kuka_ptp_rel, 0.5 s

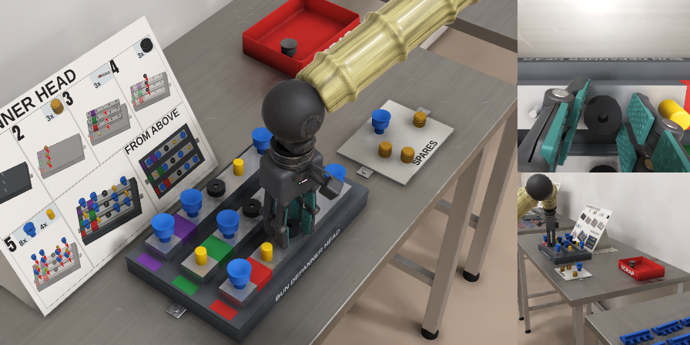R joints 144 38 46 118 -55 -70 89, 614 -153 933, 0 0 -100, 53 85 0, 38. Torso joints 429. Base. Camera 343 642 1871, 27 -66 -70, -93 -38 0

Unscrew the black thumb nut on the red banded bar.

PTP_REL {A1 6.31, A2 -6.02, A3 -8.98, A4 0.03, A5 6.73, A6 6.40, A7 44.29}
